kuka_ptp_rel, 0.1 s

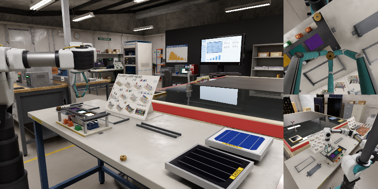R joints 90 12 -80 98 -90 100 -148, 401 102 155, -1 1 -100, 58 82 0, 20, tips 0 -18 199, 14 8 199, -14 8 199. Torso joints 377. Base. Camera 355 -1173 374, 34 92 -18, 94 -35 -2

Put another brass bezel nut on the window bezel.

PTP_REL {A1 0.04, A2 -0.57, A3 -0.10, A4 -0.53, A5 0.07, A6 0.08, A7 -1.26}
GRIP(5.7)
